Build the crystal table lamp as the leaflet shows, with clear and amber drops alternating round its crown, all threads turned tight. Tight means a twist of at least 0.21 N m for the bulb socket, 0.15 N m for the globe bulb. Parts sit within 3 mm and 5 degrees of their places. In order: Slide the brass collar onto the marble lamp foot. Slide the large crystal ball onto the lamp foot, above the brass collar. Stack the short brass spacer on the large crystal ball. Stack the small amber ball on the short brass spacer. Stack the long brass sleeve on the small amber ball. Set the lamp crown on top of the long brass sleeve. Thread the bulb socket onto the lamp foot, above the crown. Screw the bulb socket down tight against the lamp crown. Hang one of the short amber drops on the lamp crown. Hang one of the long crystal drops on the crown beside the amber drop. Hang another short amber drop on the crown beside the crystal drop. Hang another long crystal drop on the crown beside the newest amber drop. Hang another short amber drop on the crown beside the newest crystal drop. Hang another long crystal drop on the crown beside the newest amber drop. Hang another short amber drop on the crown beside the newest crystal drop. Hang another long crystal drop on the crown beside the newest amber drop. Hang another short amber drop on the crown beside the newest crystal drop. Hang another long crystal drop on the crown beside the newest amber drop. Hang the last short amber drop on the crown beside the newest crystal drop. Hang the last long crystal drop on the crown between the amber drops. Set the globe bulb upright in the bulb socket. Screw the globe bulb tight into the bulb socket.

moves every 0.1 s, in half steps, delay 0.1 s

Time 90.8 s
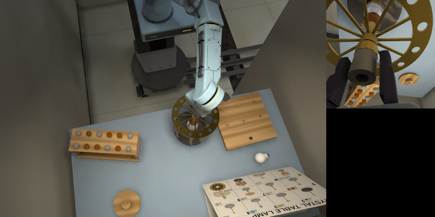C569 R535732332500600501576500435041e530667412

R506498519500386500500
R503500518502386499500
R498500516502388499500
R494500518501388497500
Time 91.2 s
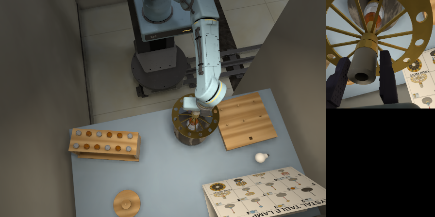C569 R536732335500600501599500516041e524661413

R492500516499386498500
R486500514500388500500e472480505
R485500511500390500500
R484500509501392497500
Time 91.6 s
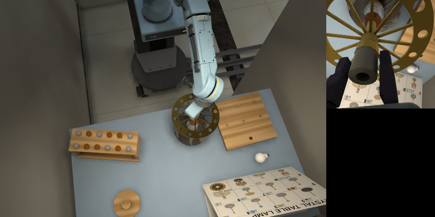C569 R534732339500600500552500586041e517656415

R482498503501392497500
R482500499500392500500
R483502496500394500500
R484500494501398497500
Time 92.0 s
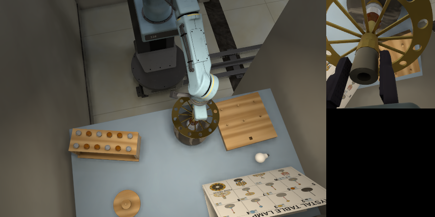C569 R530731339500600500472500596041e509655413

R485500491501398497500
R488500488500398500500
R493500488500410500500
R496500491502430499500
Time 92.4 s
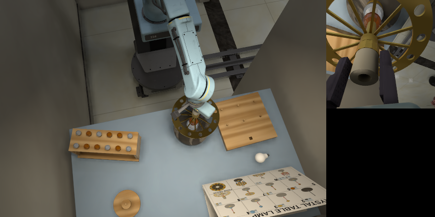C569 R527731337500600500413500549041e502657410

R497500493502454499500
R498502496500478500500
R504502498499492498500
R508500499499498498483
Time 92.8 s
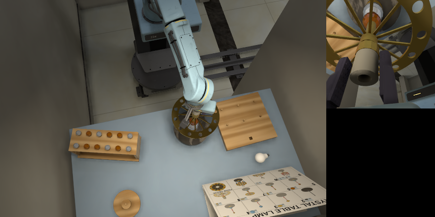C569 R527732336500600500402500522041e500658409

R506500498500500500500
hold
hold
hold
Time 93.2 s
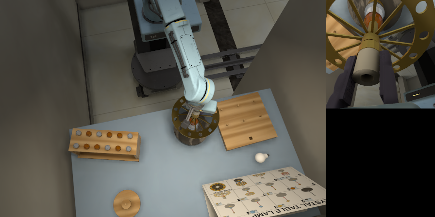C569 R528732336500600500402500521029e501658409

hold
R502500499500500500493
hold
hold
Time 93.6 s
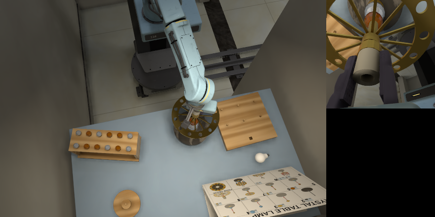C569 R528732336500600500402500521029e501658409

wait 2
R503500503500526500500e513494505
R503500507500554500500
R506500508500580500500
R508500510501596502500
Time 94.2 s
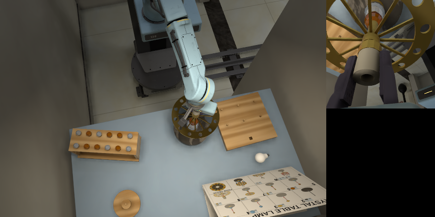C569 R528732337500600500412500547029e504657410

R511500511499602503500
R512500508499606503500
R514498507501606502500
R515498505501608502500
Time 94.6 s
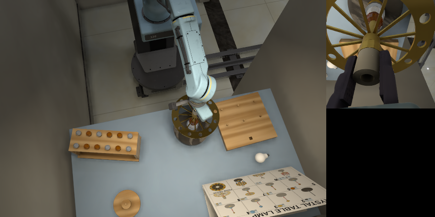C569 R530732338501600500470500596029e510655413

R516498502501610502500
R515498500502608504500
R514498496502608504500e545514505
R513498495501610502500e545518503
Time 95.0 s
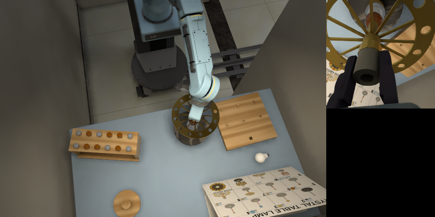C569 R533732338501600500550500586029e518657414

R512498493501614502500
R511498491501614502500
R508498488501614502500
R506498489501614502500
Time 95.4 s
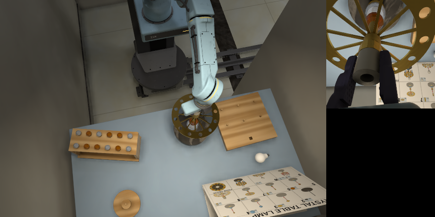C569 R535732336501600500598499518029e525662414

R502498488501614502500
R500498489501614502500
R498498490501616502500
R494498492501616502500e530530494
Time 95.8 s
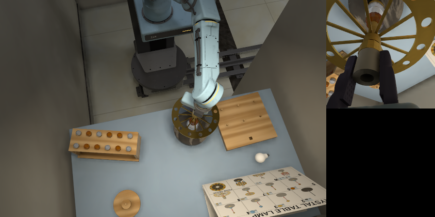C569 R534732333501600500577499436029e531667413

R493498494501614502500
R492498497501614502500
R491498499501614502500
R490498502501616502500
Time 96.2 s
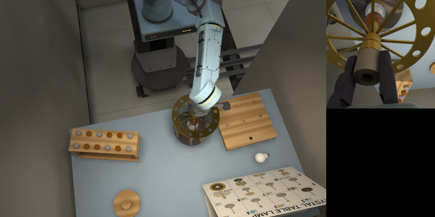C569 R531732331501600500502500400029e536672412

R491498504501616502500
R492498508501616502500e531526502
R494498511500616500500e534528503
R496498512500614500500
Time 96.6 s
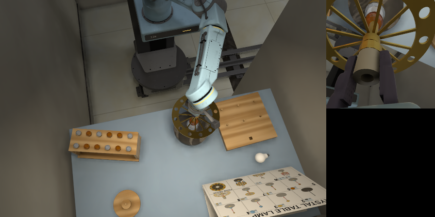C569 R529732332500600500424500435029e542677413

R499496513500610500500
R501496513500606500500
R503496512500590500500
R504496509500572500500
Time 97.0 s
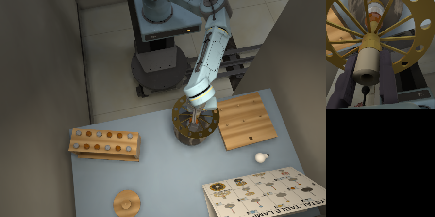C569 R527732335500600500401500510029e548682414

R507496506501546502500
R505496502501524502500
hold
R503496501500502500512
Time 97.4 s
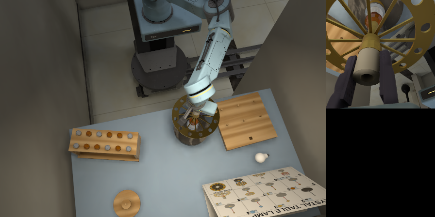C569 R528732336500600500408500539029e550685414

hold
hold
hold
hold
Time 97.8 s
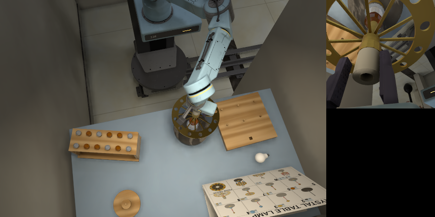C569 R528732336500600500408500540041e550684415

hold
R501498497500472500500
R496498495500444500500
R496498491502420499500e478478494
R498498486502402499500e472478490
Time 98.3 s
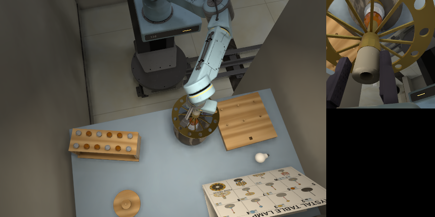C569 R527732336500600500401500513041e547681414

R501500482502394499500
R506500482502388499500
R511500485499386498500
R514500488499388498500
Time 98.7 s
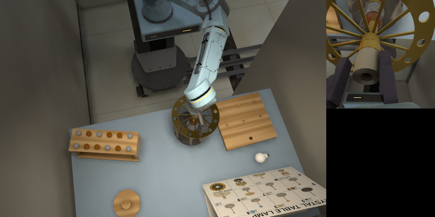C569 R528732332500600500424500435041e540676412

R516500491502388499500
R517500493502386499500
R516498498500388500500
R517500504500388500500e486484502
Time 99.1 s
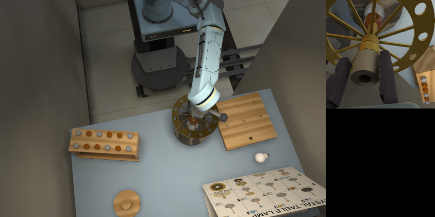C569 R532732330500600500500500400041e534671411

R518500508502386499500e486484504
R515500509502386499500e484480504
R512500512502386499500
R509502518502386499500
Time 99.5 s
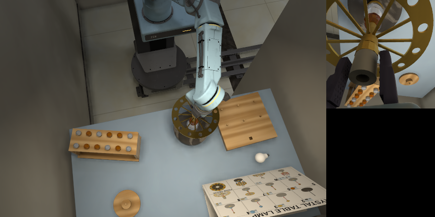C569 R535732332500600500577500436041e530667412

R507500517500388500500
R503498518499386498500
R499498518502388499500
R494500516500388500500
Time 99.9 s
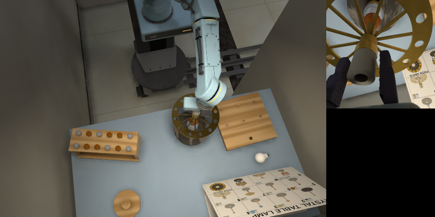C569 R536732336500600500599500517041e524661414

R491500515499388498500
R486500514502386499500
R485500511502390499500
R483500507501390497500e468488500
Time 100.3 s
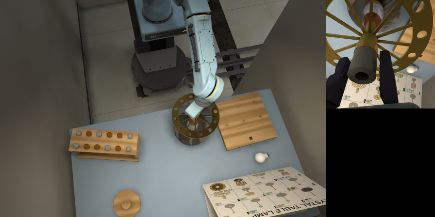C569 R534732339500600501552500586041e516656414

R482498503499390498500
R483500501500392500500
R483500496500394500500
R484502494501396497500
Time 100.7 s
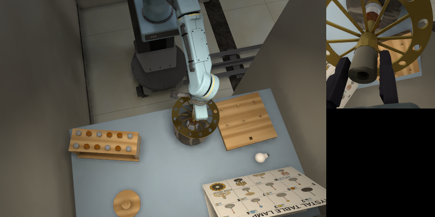C569 R530732340500600500471500596041e509655413

R485500491501398497500
R488500488502400499500
R493500488500414500500
R496502491499430498500
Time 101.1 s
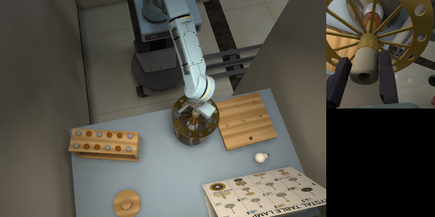C569 R528732337500600501413499549041e502657410

R497500493499452498500
R498500496500478500500
R502500499
R506500500502500499483
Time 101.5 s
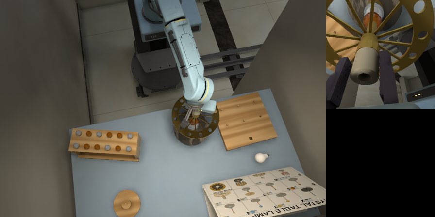C569 R527732336500600500402500522041e501658409

R506500500
R504502498500500500500
hold
hold
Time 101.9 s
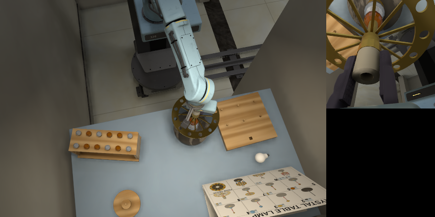C569 R528732336500600500402500522029e501658409

hold
R502500499500500500493
hold
hold
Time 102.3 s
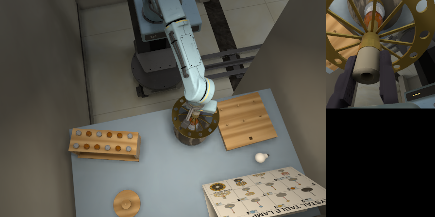C569 R528732336500600501402500522029e501658409

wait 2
R503500503498526501500
R505502507498554501500
R506502508498578501500
R508500510499596503500
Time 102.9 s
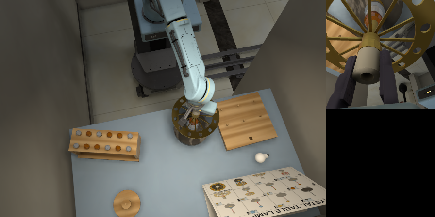C569 R528732337501600500412500547029e503657410

R511500511499604503500
R512500508499604503500e540494514
R514500507501606502500
R515500505501608502500
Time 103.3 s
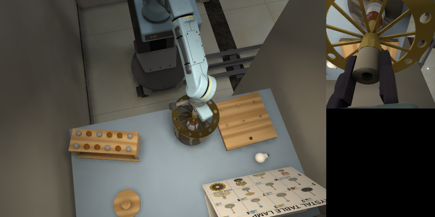C569 R530732339501600500470500595029e510655413

R516500502501610502500
R515500500502608504500
R516500498502612504500
R516500496501614502500
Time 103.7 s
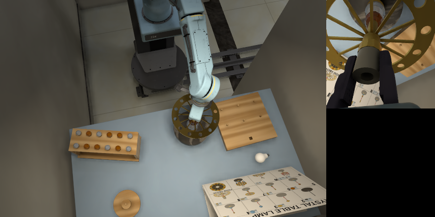C569 R533732338501600500550500587029e518657414

R512500493501614502500
R511500491501614502500
R509500490501616502500e543526499
R507500491501614502500
